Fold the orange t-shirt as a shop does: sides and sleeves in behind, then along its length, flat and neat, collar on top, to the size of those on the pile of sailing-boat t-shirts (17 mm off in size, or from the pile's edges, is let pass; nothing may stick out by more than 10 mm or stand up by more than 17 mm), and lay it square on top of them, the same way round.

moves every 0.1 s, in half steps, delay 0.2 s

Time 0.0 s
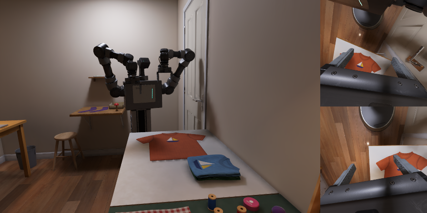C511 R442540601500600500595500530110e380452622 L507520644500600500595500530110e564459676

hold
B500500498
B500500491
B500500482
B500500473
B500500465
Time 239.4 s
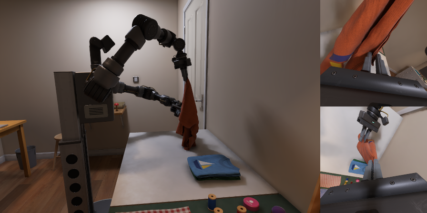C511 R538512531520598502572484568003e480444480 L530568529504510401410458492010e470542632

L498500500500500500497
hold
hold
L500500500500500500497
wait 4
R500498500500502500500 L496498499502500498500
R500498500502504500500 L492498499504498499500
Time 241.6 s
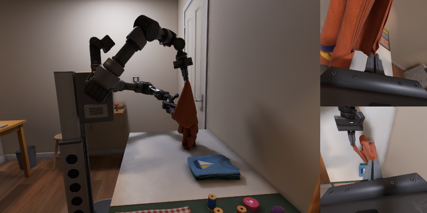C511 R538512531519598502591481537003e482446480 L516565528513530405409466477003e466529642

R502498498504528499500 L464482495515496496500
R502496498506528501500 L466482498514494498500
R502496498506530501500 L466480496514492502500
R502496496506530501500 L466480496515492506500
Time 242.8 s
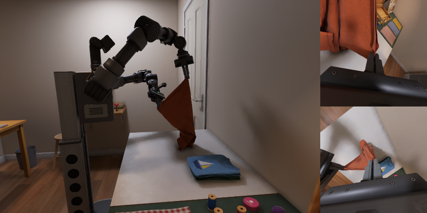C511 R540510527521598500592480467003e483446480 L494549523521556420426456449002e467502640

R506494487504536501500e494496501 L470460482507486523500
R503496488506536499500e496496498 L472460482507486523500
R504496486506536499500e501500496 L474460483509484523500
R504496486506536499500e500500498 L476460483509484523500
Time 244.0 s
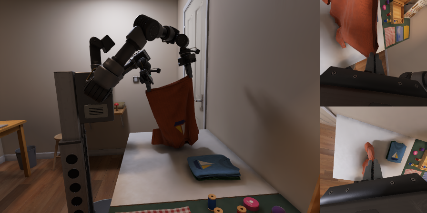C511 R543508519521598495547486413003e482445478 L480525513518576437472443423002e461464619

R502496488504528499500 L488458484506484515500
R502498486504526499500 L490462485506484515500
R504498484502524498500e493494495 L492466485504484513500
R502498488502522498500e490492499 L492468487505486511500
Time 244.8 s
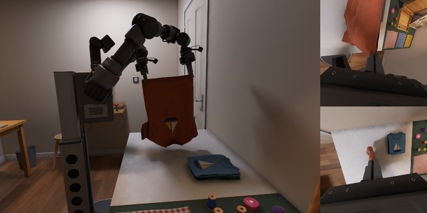C511 R544507514521597492515489402003e481444477 L476510508517583447498446416002e455451608

R501500494502510500500 L501486494501494504500
R501500496500508500500 L499488496501496504500
hold
hold
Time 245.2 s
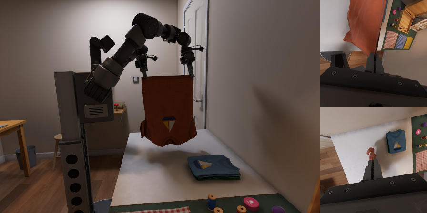C511 R544507513520598492508490401003e481444477 L476507507516584449503448415002e453449605

hold
hold
hold
hold
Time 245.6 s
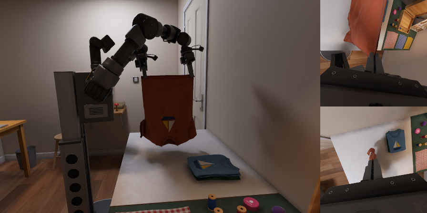C511 R544507513520598491508490401003e481444477 L476507507516585449504448415002e453449605

hold
hold
hold
hold
hold
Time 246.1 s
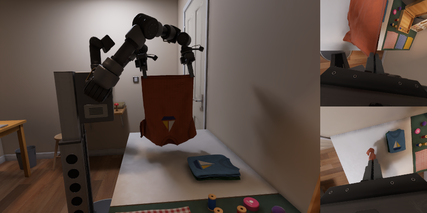C511 R544507513520598491508490401003e481444477 L476507507516585449504448415002e453449605

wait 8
R499498494 L499500494498498500500
R500500486 L500500486
R501500476 L501500476496500499500
R504500468 L502500468494502499500
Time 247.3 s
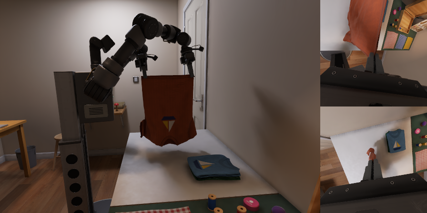C511 R544507512520598491508490401003e481444476 L476507506516584449504447415002e454449604

R505500462 L503500462492500501500
R503500458 L505500458492500501500
R504500456 L505500458492500499500
R504500454 L504500456492500499500
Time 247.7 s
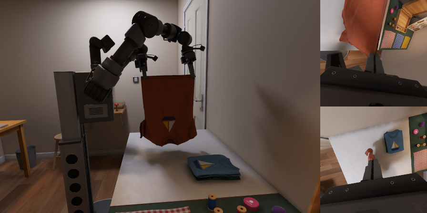C511 R545507505520598492508490401003e482443469 L477507499516582445504444417002e457451600

R504500454 L502500456490500501500e509506475
R504500456 L504500456490500501500
R504500456 L504500456490500499500
R503500458 L504498456490500499500
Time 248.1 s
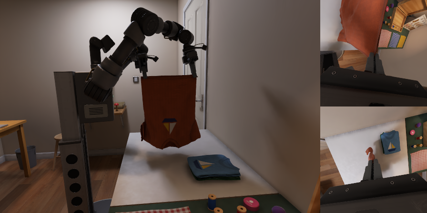C511 R546507496520598492508490401003e482443461 L478507490516579440504439421002e459452594

R504500456 L503498458492502499500
R504500456500502498500 L504500456492502501500
R504500456 L502500456490500501500
R504500456 L503500458490500499500
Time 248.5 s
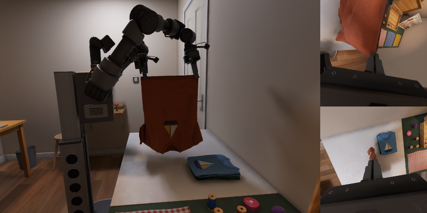C511 R546507487520598492508490401003e481442454 L479507481516575436503434425002e461454588

R503500462 L503500462492500499500
R502500468 L504500468492500499500
R501500474 L501500474
R500500482 L502498484496500499500
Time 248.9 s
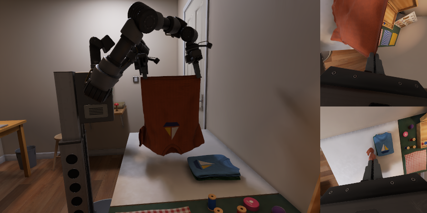C511 R547507478521597492507490401003e481443447 L479507472516571431503430429002e464457583

R501498492500500500500 L499498492
R500498498 L498500498
hold
hold
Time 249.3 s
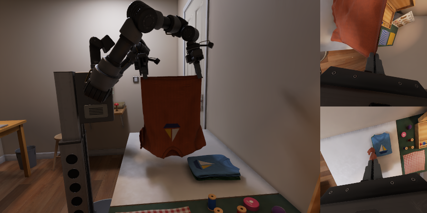C511 R547507475521597492507490401003e480443446 L479507469516569430502428430002e464458581

hold
hold
hold
R499502506 L499502506
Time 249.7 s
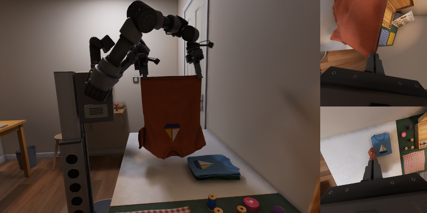C511 R547507475521597492507490401003e480443446 L479507469516569430502428430002e464458581

R498504514 L498504512
R497508520 L497508520502500502500
R497510524 L497510526
R498514530502500500500 L496514532504500501500
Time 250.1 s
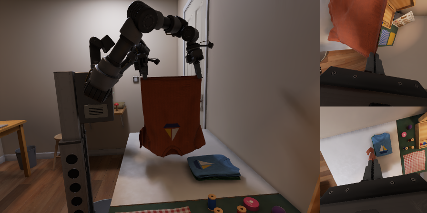C511 R547508477521597492507490401003e481443447 L479508471516569430502429430002e465458583

R497518536 L496518534504500501500
R495522540e507504521 L495522538506502501500e498500528
R494524544 L496526544506502503500e498500532
R494528548 L494528548508500503500e500502532
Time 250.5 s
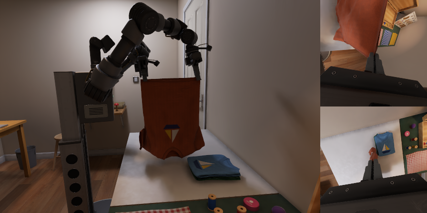C511 R547511483521598492507491401003e483444450 L479511477515571432503431428002e465458588

R496530548 L494532548508500503500
R496534546 L494534546508500503500
R496534546 L496534544508500503500
R496536544 L496534544508500501500
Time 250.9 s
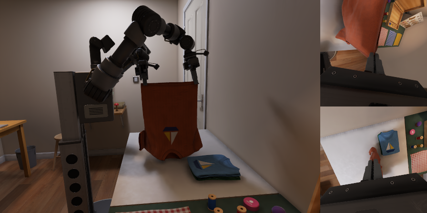C511 R546517493521598492507491401003e486446455 L478518487514575435504434425002e465460595

R494536544502498500500 L496536544508500501500
R494536544504498501500 L494538544508500503500
R496538544506500501500 L495538542506500503500
R497538542 L495540540504500501500
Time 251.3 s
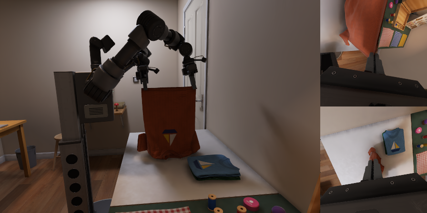C511 R545525502521598493508491401003e490450459 L477525496513578439504438421002e466462601

R497540540504500501500 L497540542504500501500e502514529
R495540542506498499500 L495540542506500503500e501512526
R495540540 L495540542506500503500
R495538540506500501500 L495542540506500503500
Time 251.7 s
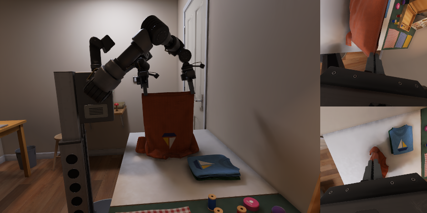C511 R544533510520598496508494400003e494454463 L476533504512580442505441419002e467465607

R497538540506500501500 L497540540506500501500
R497540540506500501500 L497540540
R497540542 L495540540504500501500
R495540542504500501500 L495540540506500503500
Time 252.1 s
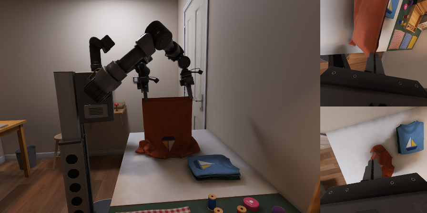C511 R543541519520598500509498400003e498459467 L476542513511583445505444417002e468470613

R495540542506500501500 L495540542506502503500
R497538540 L497540540506500503500
R497540540506500499500e511522528 L495540540506500501500e499516524
R495540540 L495540540506500501500e499516524
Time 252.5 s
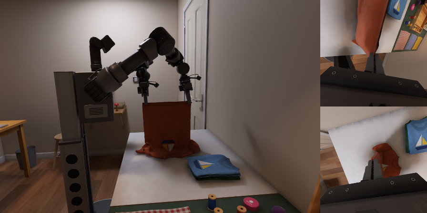C511 R543550527519598503509501400003e501465472 L475550521510584447506447416002e469475618

R495538540506500501500 L495540542506500501500e499520526
R495538540506498501500 L497540540506500503500e501524526
R497540540506498501500 L497540540
R497542540 L495540540506500501500
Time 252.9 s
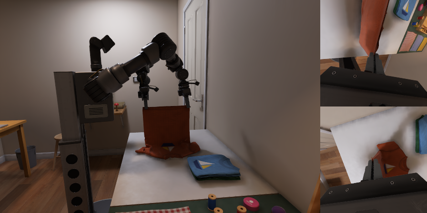C511 R542558536519598506509505401003e504470478 L474558530509586451506450414002e469480623

R497540542504500501500 L495540540506500501500
R495538542506500499500 L495540540506500501500
R495538540506500499500 L495542542506500503500
R497540540506500501500 L497540540
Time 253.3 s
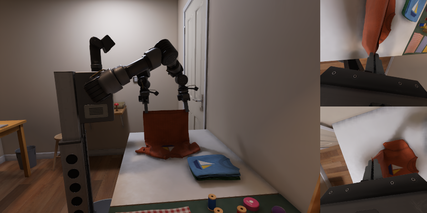C511 R541566544519598509510508401003e506477484 L473567538508588454506453412002e469486629

R497540540506500501500 L497540540506500503500
R497540540 L497540540506500501500
R495538540504500499500 L495540540506500501500
R495540540506500499500 L495540540506500501500e491522525
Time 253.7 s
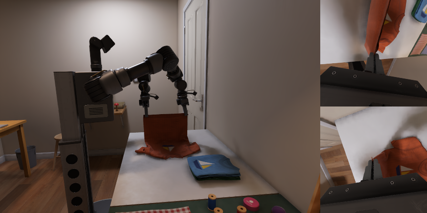C511 R540575553519597513510511401003e507484490 L473575546507590457507456410002e467492635

R495538540506500501500 L495540540e489522525
R497540540506500501500 L497540540506500501500e491528525
R497540540506498501500 L497540540506500503500e489528525
R497540540506498499500 L495540540506500503500
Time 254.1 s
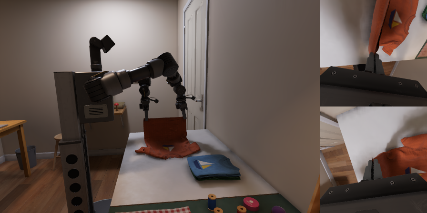C511 R540583561518597516510515402003e507492497 L472584554507591459507459409002e465498640

R497540540506500499500 L495538540506500501500
R495538540506500501500 L495540540508500501500
R495540540506500501500 L495542540
R497540540506500501500e495548526 L497540540506500503500
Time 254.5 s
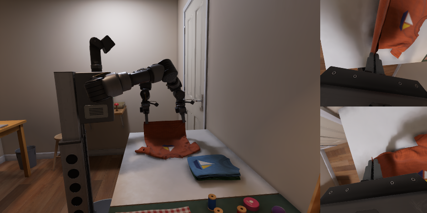C511 R539592569518596520510518402003e506500503 L471592563505593463507463407002e463504645

R497540540506500499500e493548527 L497540540506500503500
R495540540506498499500e491546525 L497542538508500501500
R495542538508498501500 L495542538508500501500
R497540538508500501500 L495540538508500501500
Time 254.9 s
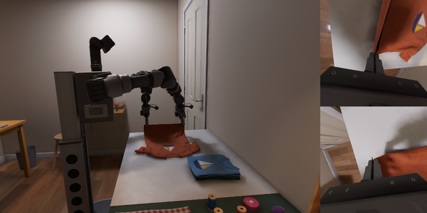C511 R538600578518595524511522403003e504510509 L470601571504594467508467406002e460510650

R497536536506500499500e485550522 L495538536506500503500
R496534534506500499500 L496534532506500503500
R498532528506500501500 L496530528
R499526522 L497526524504500501500
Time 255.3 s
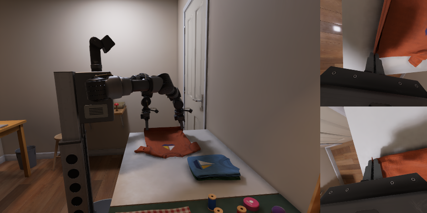C511 R537608585517594528511527404003e501520514 L469609579503596471508471405002e457515653

R497520520504500501500 L497522520504500501500
R498514516 L500516514504500501500
R499512510 L499512510
R499508504 L499506506502500500500
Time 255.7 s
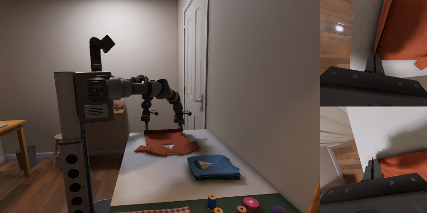C511 R537613590517594531511529405003e498525517 L469614583502597474508474404002e456518654

R500502502 L500502502
hold
hold
hold
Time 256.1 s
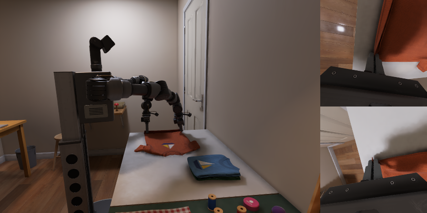C511 R537615591517594531511530405003e497526518 L469615584502597475508475404003e455518655

hold
R499500504500500500517 L499500506500500500517
R499500508500500500537 L498500512500500500537
R498500512 L498502516
R499500510500500500529 L498502518502500500540
R499500510 L498498518500500500529e491490511
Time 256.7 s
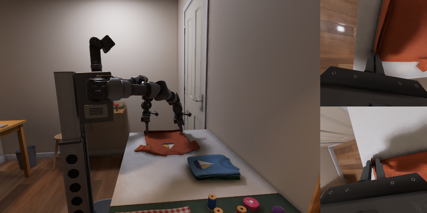C511 R537615592517594531511530405028e496527520 L469615586502597475508475404014e454518656

R499500508 L500496518500500500500
R499498506 L499496520
R499496506 L497496520
R499488504 L498488518
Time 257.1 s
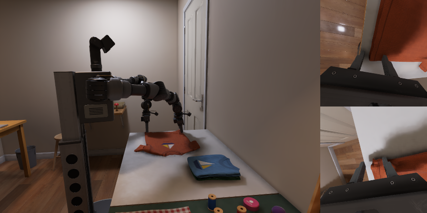C511 R537614594517594531511529405050e494528522 L469615590502597475508475404050e451517658

R500480500 L498480516
R500470498 L498470512
R500468498 L499466508
R500476498 L499478504
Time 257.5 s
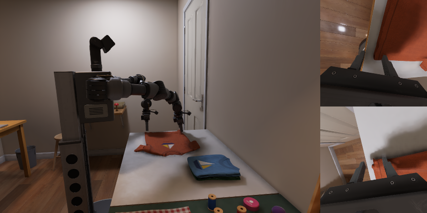C511 R537611595517594531511529405050e494525522 L468612594502597475509475404050e447514661

hold
L500500500
hold
R500500500
